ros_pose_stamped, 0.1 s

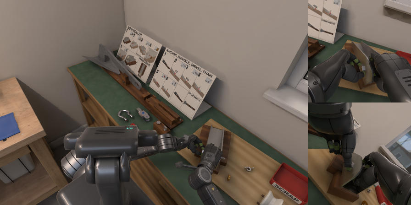R 525 18 90, 60 2 -80, 75 34 57, 28, tips 15 16 124, 14 75 125, 6 44 64, -10 41 57, -22 41 52. L 507 63 85, 31 -70 -65, -91 -41 1, 8, tips 16 -31 124, 16 -63 125, 7 -45 63, -10 -43 56, -22 -42 51. Base. Camera -58 -176 941, 51 52 -69, 72 -69 1
right_pose: {position: {x: 0.5248, y: 0.0183, z: 0.0897}, orientation: {x: 0.543, y: 0.777, z: 0.189, w: 0.255}}
right_gripper: {position: 0.0278}
right_thumb: {thumb_x: 0.0148, thumb_y: 0.0163, thumb_z: 0.1243}
right_index: {index_x: 0.0141, index_y: 0.0746, index_z: 0.1249}
right_middle: {middle_x: 0.0061, middle_y: 0.0437, middle_z: 0.0637}
right_ring: {ring_x: -0.0099, ring_y: 0.0413, ring_z: 0.0572}
right_little: {little_x: -0.0216, little_y: 0.0405, little_z: 0.0516}
left_pose: {position: {x: 0.5069, y: 0.0628, z: 0.0853}, orientation: {x: 0.764, y: -0.491, z: 0.351, w: 0.230}}
left_gripper: {position: 0.0084}
left_thumb: {thumb_x: 0.0164, thumb_y: -0.0307, thumb_z: 0.1241}
left_index: {index_x: 0.0163, index_y: -0.0634, index_z: 0.1255}
left_middle: {middle_x: 0.0066, middle_y: -0.0447, middle_z: 0.0629}
left_ring: {ring_x: -0.0105, ring_y: -0.0433, ring_z: 0.0556}
left_little: {little_x: -0.0221, little_y: -0.0420, little_z: 0.0510}
base: {forward: 0.0000, left: 0.0000, turn_left: 0.000}

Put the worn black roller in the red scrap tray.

right_pose: {position: {x: 0.5254, y: 0.0169, z: 0.0897}, orientation: {x: 0.544, y: 0.777, z: 0.189, w: 0.255}}
right_gripper: {position: 0.0131}
right_thumb: {thumb_x: 0.0162, thumb_y: 0.0370, thumb_z: 0.1202}
right_index: {index_x: 0.0181, index_y: 0.0536, index_z: 0.1209}
right_middle: {middle_x: 0.0061, middle_y: 0.0445, middle_z: 0.0625}
right_ring: {ring_x: -0.0100, ring_y: 0.0420, ring_z: 0.0566}
right_little: {little_x: -0.0218, little_y: 0.0420, little_z: 0.0512}
left_pose: {position: {x: 0.5070, y: 0.0614, z: 0.0859}, orientation: {x: 0.763, y: -0.491, z: 0.352, w: 0.230}}
left_gripper: {position: 0.0000}
left_thumb: {thumb_x: 0.0205, thumb_y: -0.0597, thumb_z: 0.1122}
left_index: {index_x: 0.0205, index_y: -0.0344, index_z: 0.1129}
left_middle: {middle_x: 0.0066, middle_y: -0.0447, middle_z: 0.0630}
left_ring: {ring_x: -0.0107, ring_y: -0.0437, ring_z: 0.0553}
left_little: {little_x: -0.0217, little_y: -0.0419, little_z: 0.0509}
base: {forward: 0.0001, left: 0.0001, turn_left: 0.000}
